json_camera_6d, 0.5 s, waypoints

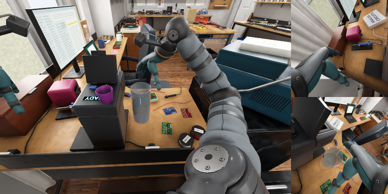R 7 -61 488, -7 85 53, -48 -49 73, 96, tips 15 -36 106, 21 130 107, 4 130 108, -13 130 105, -31 125 83. L -347 6 314, 0 77 63, 74 43 -52, 96, tips 15 12 123, 21 -106 124, 4 -106 125, -13 -107 122, -28 -104 102. Camera 502, 0 -77 -64
{"right": {"position": [0.007, -0.061, 0.488], "rotation": [-0.874, 0.202, -0.443, -0.481, -0.491, 0.726], "gripper": 0.096, "thumb": [0.015, -0.036, 0.106], "index": [0.021, 0.130, 0.107], "middle": [0.004, 0.130, 0.108], "ring": [-0.013, 0.130, 0.105], "little": [-0.031, 0.125, 0.083]}, "left": {"position": [-0.347, 0.006, 0.314], "rotation": [0.676, -0.466, 0.570, 0.737, 0.429, -0.523], "gripper": 0.096, "thumb": [0.015, 0.012, 0.123], "index": [0.021, -0.106, 0.124], "middle": [0.004, -0.106, 0.125], "ring": [-0.013, -0.107, 0.122], "little": [-0.028, -0.104, 0.102]}}

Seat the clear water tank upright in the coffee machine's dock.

{"right": {"position": [-0.025, -0.080, 0.492], "rotation": [-0.921, 0.242, -0.307, -0.391, -0.576, 0.718], "gripper": 0.096, "thumb": [0.015, -0.036, 0.106], "index": [0.021, 0.130, 0.107], "middle": [0.004, 0.130, 0.108], "ring": [-0.013, 0.130, 0.105], "little": [-0.031, 0.125, 0.084]}, "left": {"position": [-0.347, 0.006, 0.314], "rotation": [0.676, -0.468, 0.570, 0.737, 0.430, -0.522], "gripper": 0.096, "thumb": [0.015, 0.012, 0.123], "index": [0.021, -0.106, 0.124], "middle": [0.004, -0.106, 0.125], "ring": [-0.013, -0.107, 0.122], "little": [-0.028, -0.104, 0.102]}}
